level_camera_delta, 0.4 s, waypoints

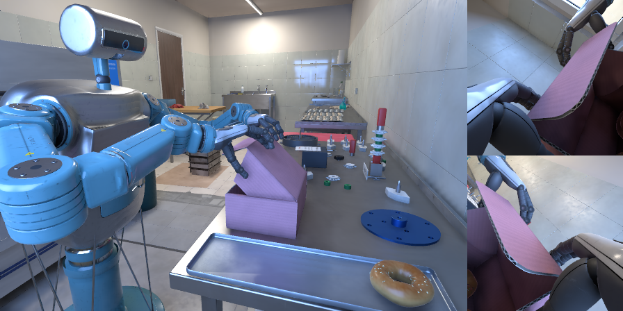R 54 189 674, 64 75 16, 63 -63 45, 85, tips 15 -3 124, 21 97 125, 4 97 125. L 118 190 855, 41 76 -51, -24 63 74, 84, tips 14 2 125, 21 -97 125, 4 -97 126. Base. Camera 380, 0 26 97, 100 2 0

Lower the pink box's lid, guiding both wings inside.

R497505501500500500499t502500501i500500500m500499500 L497505501500500500500t504499500i500500501m500500500 B500500500
